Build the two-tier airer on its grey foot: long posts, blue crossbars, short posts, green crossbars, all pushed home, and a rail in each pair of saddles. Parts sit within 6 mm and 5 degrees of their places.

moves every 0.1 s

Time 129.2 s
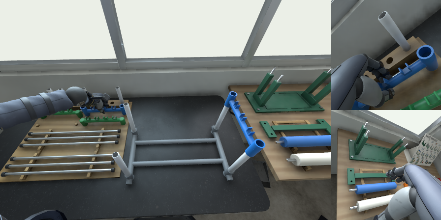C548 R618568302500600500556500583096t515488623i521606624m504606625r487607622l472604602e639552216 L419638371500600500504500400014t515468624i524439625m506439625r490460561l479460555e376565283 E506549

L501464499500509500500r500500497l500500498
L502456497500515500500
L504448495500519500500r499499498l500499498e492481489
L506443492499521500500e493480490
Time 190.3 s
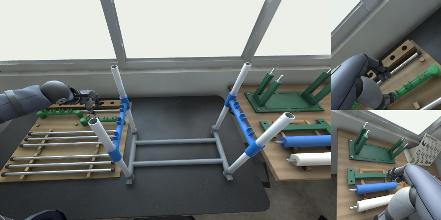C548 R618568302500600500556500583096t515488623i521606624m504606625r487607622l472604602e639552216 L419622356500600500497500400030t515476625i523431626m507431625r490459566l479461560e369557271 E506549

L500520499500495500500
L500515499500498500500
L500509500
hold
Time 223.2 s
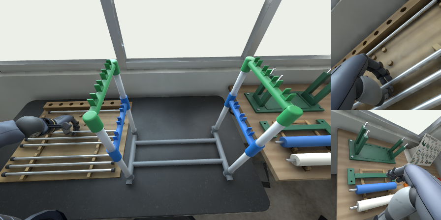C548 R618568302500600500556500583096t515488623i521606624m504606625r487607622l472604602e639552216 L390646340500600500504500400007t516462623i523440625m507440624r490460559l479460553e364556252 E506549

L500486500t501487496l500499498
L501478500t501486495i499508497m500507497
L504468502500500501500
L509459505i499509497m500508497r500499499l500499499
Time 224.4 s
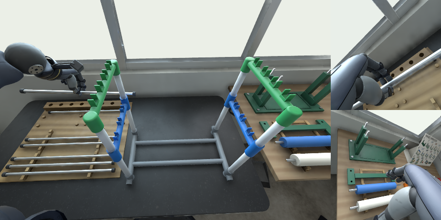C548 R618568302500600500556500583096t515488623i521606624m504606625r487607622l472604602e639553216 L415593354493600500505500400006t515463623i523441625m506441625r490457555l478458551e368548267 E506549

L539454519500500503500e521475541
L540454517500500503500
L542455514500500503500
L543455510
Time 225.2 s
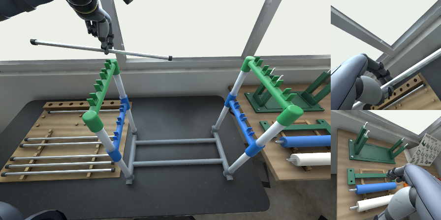C548 R618568302500600500556500583096t515488623i521606624m504606625r487607622l472604602e639553216 L455552361484599499504500400006t515463623i523441625m506441625r490457555l478458551e393523296 E506549

L547464480500500502500e535471512
L546467474500500502500e535472509
L546471469500500502500e535473506
L545475465500501503500e536468498
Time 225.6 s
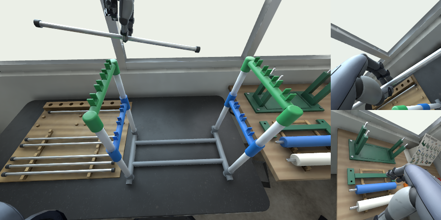C548 R618568302500600500556500583096t515488623i521606624m504606625r487607622l472604602e639553216 L473539351482598499505500400006t515463623i523441625m506441625r490457555l478458551e409511301 E506549

L545480462500500503500e537462489
L544485462500500502500e537462485
L540497466500500502500e534474491
L533510472499500502500e529482493
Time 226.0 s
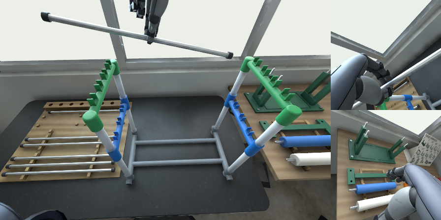C548 R618568302500600500556500583096t515488623i521606624m504606625r487607622l472604602e639553217 L492534336477597500504501400006t515463623i523441625m506441625r490457555l478458551e424496296 E506549

L521521483e519488494
L510526492e510497499
L503524497500500500500
L500518499
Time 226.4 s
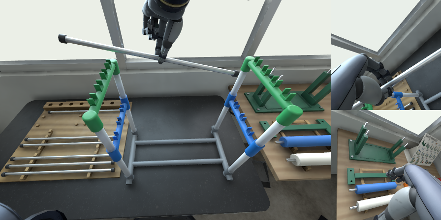C548 R618568302500600500556500583096t515488623i521606624m504606625r487607622l472604602e639553216 L498544330476597499504500400006t515463623i523441625m506441625r490457555l478458551e430494295 E506549

L500509500
L500503500
hold
hold
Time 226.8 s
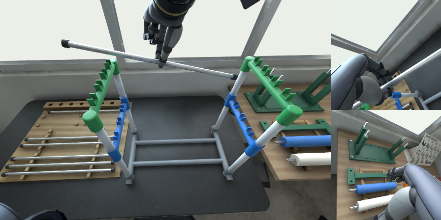C548 R618568302500600500556500583096t515488623i521606624m504606625r487607622l472604602e639553217 L498546330476597499504500400006t515463623i523441625m506441625r490457555l478458551e430495296 E506549

L508501501
L517504501
L527507501499500501500
L534508502
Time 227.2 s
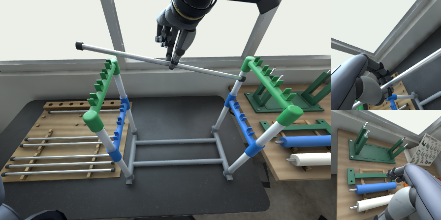C548 R618568302500600500556500583096t515488623i521606624m504606625r487607622l472604602e639553217 L507548331475597498504499400006t515463623i523441625m506441625r490457555l478458551e437495298 E506549

L540509502t502485494i499508497e540501503
L543512501
L541517501501500498500
L536525501501500495500
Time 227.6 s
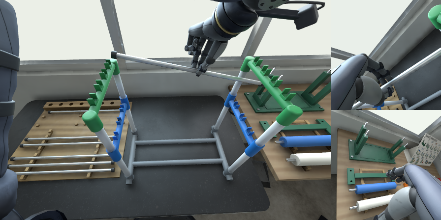C548 R618568302500600500556500583096t515488623i521606624m504606625r487607622l472604602e639553217 L525555332477597498504499400006t516463623i523441625m506441625r490457555l478458551e455497300 E506549

L519536501501500490500e504524520
L501544500501500486500e482527525
L487543500500500486500
L479536499500500489500
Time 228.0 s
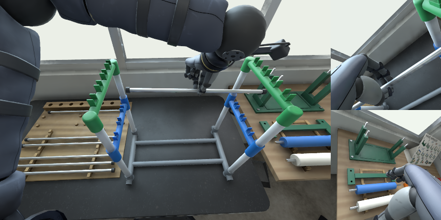C548 R618568302500600500556500583096t515488623i521606624m504606625r487607622l472604602e639553216 L526573332495600499504499400006t516463623i523441625m506441625r490457555l478458551e452508308 E506549

L475523498500500493500
L473513498500500497500
L476509499
L481510499
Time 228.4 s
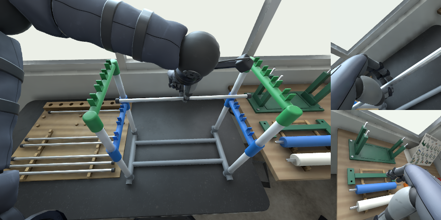C548 R618568302500600500556500583096t515488623i521606624m504606625r487607622l472604602e639553216 L515579331499600500504500400006t516463623i523441625m506441625r490457555l478458551e439511311 E506549

L489511499e491502500
L496509500e498501500
L499505500
hold
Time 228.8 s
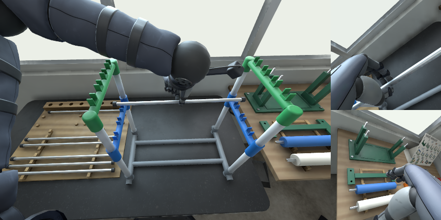C548 R618568302500600500556500583096t515488623i521606624m504606625r487607622l472604602e639553217 L513583331499600499504499400006t516463623i523441625m506441625r490457555l478458551e436512311 E506549

hold
hold
L500502500500501500500
L501504500
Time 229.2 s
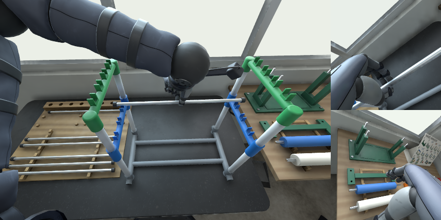C548 R618568302500600500556500583096t515488623i521606624m504606625r487607622l472604602e639553217 L513583331499600499504499400006t516463623i523441625m506441625r490457555l478458551e437512311 E506549

L500506499500501499500
L500507499
L500508500
L500508500
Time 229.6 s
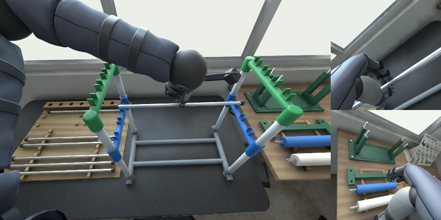C548 R618568302500600500556500583096t515488623i521606624m504606625r487607622l472604602e639553217 L513586331500600499503499400006t516463623i523441625m506441625r490457555l478458551e437514312 E506549

L500507500
L500505500
hold
hold
Lt501489496i499506498m499506497
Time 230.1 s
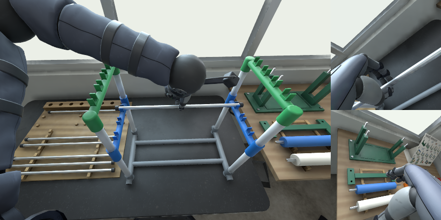C548 R618568302500600500556500583096t515488623i521606624m504606625r487607622l472604602e639553217 L513588331500600500503500400006t516463623i523441625m506441625r490457555l478458551e437515313 E506549

Lt500496499i500502499m500502499
Lt500501500i500499500m500499500
Lt500502500i500498500m500498500
Lt500502500i500497500m500497500
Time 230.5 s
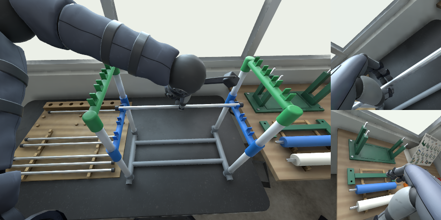C548 R618568302500600500556500583096t515488623i521606624m504606625r487607622l472604602e639553217 L513588331500600499503499400009t516464624i523440625m506440625r490457555l478458551e437515313 E506549

Li500498500
Li500499500
L500499500t500502500r500501502l500501501
L500498500t500503500i500499500r500502506l501503503
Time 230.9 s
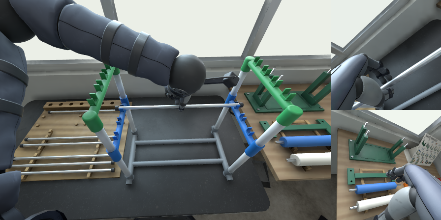C548 R618568302500600500556500583096t515488623i521606624m504606625r487607622l472604602e639553217 L513588331500600499503499400013t516466623i523438625m506438625r490457556l478458551e437515313 E506549

L500495500m500499500r500501504l501502506
L499492500t499502501r500503504l501501504
L499486500r500501505l500500502
L500478500r500501505l500500502
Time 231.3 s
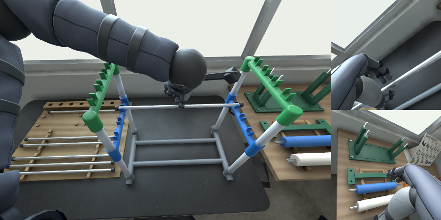C548 R618568302500600500556500583096t515488623i521606624m504606625r487607622l472604602e639553216 L513584331500600499503499400017t515469624i523437625m506437625r490460562l478460556e436514312 E506549

L498467501t500501500e494484490
L495459503499500500500r500500502e489482487
L488452508498500500500l500500502e482484486
L479450514498500500500
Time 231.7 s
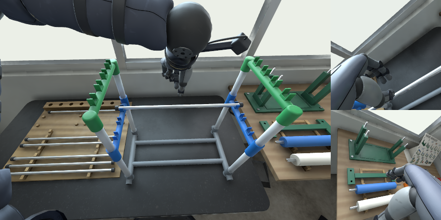C548 R618568302500600500556500583096t515488623i521606624m504606625r487607622l472604602e639553217 L511567333500600498503498400018t515470624i523437625m506437625r490460566l478460558e431507307 E506549

L466458522498500500500l501500501
L456471527498500500500l501500501
L451486531498500500500
L449498533498500500500e461515491
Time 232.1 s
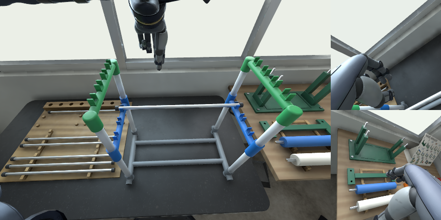C548 R618568302500600500556500583096t515488623i521606624m504606625r487607622l472604602e639553217 L493554344500600495503495400018t515470624i523437625m506437625r490460566l479460559e415509302 E506549

L448508532498500500500e463518491
L447513530e465521491
L447519525499499500500e466523490
L446522520498499500500e467523487
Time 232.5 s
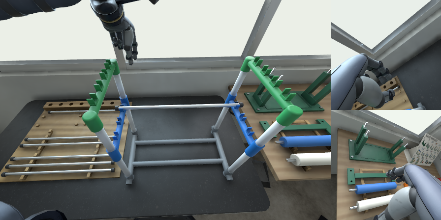C548 R618568302500600500556500583096t515488623i521606624m504606625r487607622l472604602e639553216 L470559356500600492504492400018t515470624i523437625m506437625r490460566l479460559e399518298 E506549

L445525513498500500500e466524483
L446528507e466525480
L447531500499500501500e468525477
L449534494498500501500e468527473
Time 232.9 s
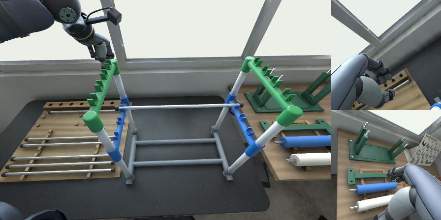C548 R618568302500600500556500583096t515488623i521606624m504606625r487607622l472604602e639553216 L446571359500599490504490401018t515470624i523437625m506437625r490460566l479460559e384529289 E506549

L451535489498500500500e470527470
L452536485498500500500e472525466
L454536481498500500500
L457537478498499500500
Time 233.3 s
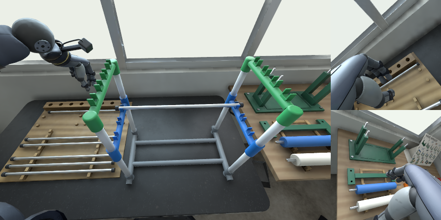C548 R618568302500600500556500583096t515488623i521606624m504606625r487607622l472604602e639553216 L425587353500599487503487401018t515470624i523437625m506437625r490460566l479460559e372540274 E506549

L458538477498499500500
L459539477498500500500
L461541477498500500500
L462543478498500500500
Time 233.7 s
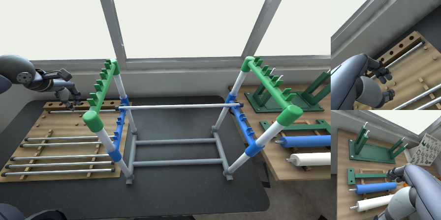C548 R618568302500600500556500583096t515488623i521606624m504606625r487607622l472604602e639553217 L407605343501599484504484401018t515470624i523437625m506437625r490460566l479460559e365551258 E506549

L465545480498500500500
L469545482
L476543486499500500500
L482540490499500500500
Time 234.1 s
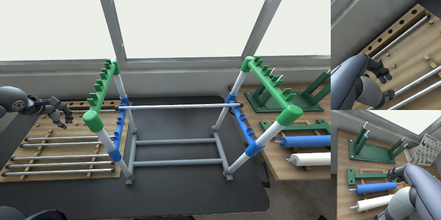C548 R618568302500600500556500583096t515488623i521606624m504606625r487607622l472604602e639553217 L395622335501598482504482402018t515470624i523437625m506437625r490460566l479460559e363556247 E506549

L489534494499500500500
L495529497
L498522499
L500515500
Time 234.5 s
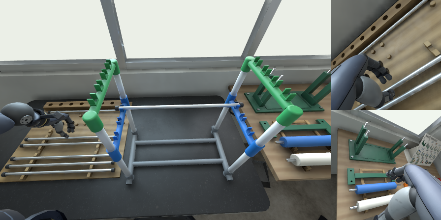C548 R618568302500600500556500583096t515488623i521606624m504606625r487607622l472604602e639553216 L390637333501598480504480402018t515470624i523437625m506437625r490460566l479460559e363556248 E506549

L500508500
hold
hold
hold
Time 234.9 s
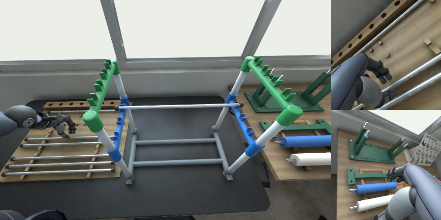C548 R618568302500600500556500583096t515488623i521606624m504606625r487607622l472604602e639553217 L390639333501598481504481402018t515470624i523437625m506437625r490460566l479460560e364556249 E506549

L501505500499500500500
L501510499
L501513499
L500512500
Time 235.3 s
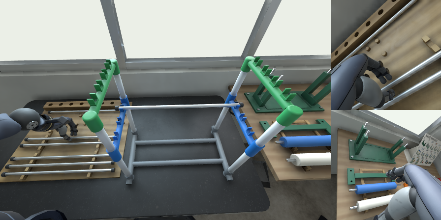C548 R618568302500600500556500583096t515488623i521606624m504606625r487607622l472604602e639553216 L391644333501598480504480402018t515470624i523437625m506437625r490460566l479460559e364556251 E506549

L500510500
L500507500
hold
L500501500
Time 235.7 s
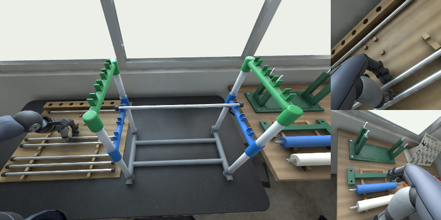C548 R618568302500600500556500583096t515488623i521606624m504606625r487607622l472604602e639553216 L391646333501598480504480402018t515470624i523437625m506437625r490460566l479460559e364556253 E506549

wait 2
Lt500496500i500503500m500503500
Lt500495500i500504500m500504500
Li500504500m500504500
Lt500496500i500504500m500504500
